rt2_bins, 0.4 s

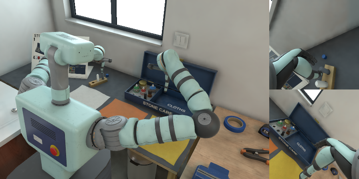R 460 -266 287, 0 0 -100, 100 0 0, 81, tips 13 -10 103, 18 89 104, 3 90 105. L 638 307 94, 0 0 -100, -82 -57 0, 29, tips 12 -19 105, 17 -60 106, 4 -60 106. Base. Camera -350 -564 849, 70 43 -57, 54 -84 3

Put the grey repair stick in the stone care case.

0 128 128 128 128 128 128 0 128 128 128 128 128 128 128 128 128 128 127 112 128 128 128 163 128 128 128 128 128 128 128 128 128 128 128 128
